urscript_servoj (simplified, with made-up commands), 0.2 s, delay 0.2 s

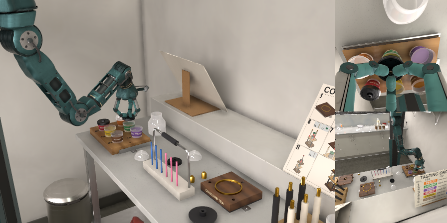R joints -38 22 101 23 -89 150, 414 310 95, 0 0 -100, -27 -96 1, 10, tips 0 -14 136, 11 6 136, -12 7 136. Torso joints 686. Base. Camera 368 -1299 736, 13 92 -36, 99 -15 -3
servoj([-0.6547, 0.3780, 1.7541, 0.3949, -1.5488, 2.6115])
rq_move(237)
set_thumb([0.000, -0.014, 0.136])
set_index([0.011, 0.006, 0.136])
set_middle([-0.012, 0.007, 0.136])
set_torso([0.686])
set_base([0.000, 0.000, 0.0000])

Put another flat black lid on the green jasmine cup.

servoj([-0.6527, 0.3429, 1.7531, 0.3972, -1.4950, 2.5872])
rq_move(255)
set_thumb([0.000, -0.012, 0.135])
set_index([0.008, 0.004, 0.134])
set_middle([-0.009, 0.004, 0.133])
set_base([0.000, 0.000, -0.0001])
